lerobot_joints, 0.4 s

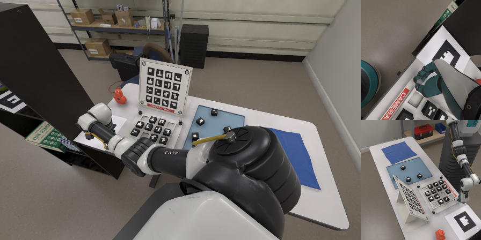R joints 43 -10 46 -3 -81 -21, 557 -136 51, -42 -21 -88, 78 41 -47, 8, tips 15 35 124, 24 57 126, 6 59 125, -10 41 57, -21 40 52. Torso joints 415. Base. Head -50 51. Camera 44 -60 732, 40 -48 -78, -77 -64 1
{"j1.pos": 43.3, "j2.pos": -9.5, "j3.pos": 46.2, "j4.pos": -3.4, "j5.pos": -81.3, "j6.pos": -21.0, "grip.pos": 9, "thumb_x.pos": 15.5, "thumb_y.pos": 35.0, "thumb_z.pos": 123.7, "index_x.pos": 23.6, "index_y.pos": 57.2, "index_z.pos": 125.5, "middle_x.pos": 5.7, "middle_y.pos": 59.4, "middle_z.pos": 124.7, "ring_x.pos": -10.0, "ring_y.pos": 40.8, "ring_z.pos": 57.0, "little_x.pos": -21.2, "little_y.pos": 39.9, "little_z.pos": 51.6, "t1.pos": 415.0, "forward.pos": 0.0, "left.pos": 0.0, "turn_left.pos": 0.0, "pan.pos": -50.1, "tilt.pos": 51.1}

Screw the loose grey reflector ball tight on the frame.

{"j1.pos": 39.9, "j2.pos": -9.7, "j3.pos": 50.9, "j4.pos": -12.1, "j5.pos": -83.2, "j6.pos": 30.4, "grip.pos": 0, "thumb_x.pos": 17.5, "thumb_y.pos": 56.9, "thumb_z.pos": 114.7, "index_x.pos": 20.9, "index_y.pos": 44.6, "index_z.pos": 120.6, "middle_x.pos": 5.5, "middle_y.pos": 48.5, "middle_z.pos": 119.8, "ring_x.pos": -10.0, "ring_y.pos": 42.8, "ring_z.pos": 56.0, "little_x.pos": -20.8, "little_y.pos": 40.0, "little_z.pos": 51.5, "t1.pos": 415.0, "forward.pos": 0.0, "left.pos": 0.0, "turn_left.pos": 0.0, "pan.pos": -50.1, "tilt.pos": 51.1}
